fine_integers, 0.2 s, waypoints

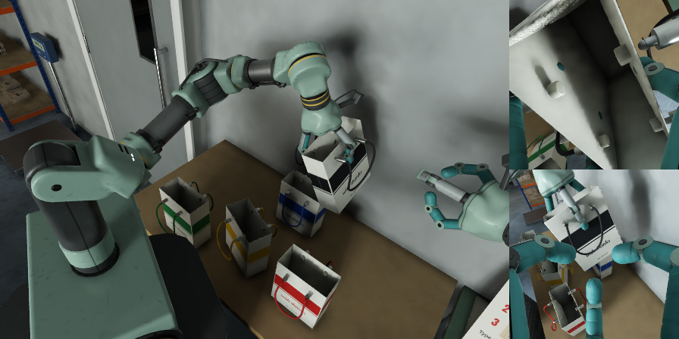R 584 -135 1411, 11 95 -29, 80 -26 -54, 40, tips 0 -28 132, 24 14 133, -24 14 132. L 565 97 1307, 36 -17 -92, 24 -93 27, 75, tips 0 52 146, 37 -21 146, -37 -20 146. Base. Camera 91 -340 1801, 38 63 -68, 88 -47 6
58390,-13465,141058,-17566,-8061,-7449,3975,0,-2811,13230,2416,1386,13277,-2379,1411,13231,56460,9693,130693,28427,4159,4974,7473,0,5186,14622,3702,-2078,14599,-3659,-2014,14600,0,0,0

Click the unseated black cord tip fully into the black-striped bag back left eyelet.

58385,-13483,141059,-17574,-8066,-7447,3980,0,-2867,13234,2456,1407,13259,-2397,1441,13253,56520,4139,131501,28514,992,6151,6007,0,4158,14536,3397,-1501,14504,-3271,-1342,14499,-4,-5,-1
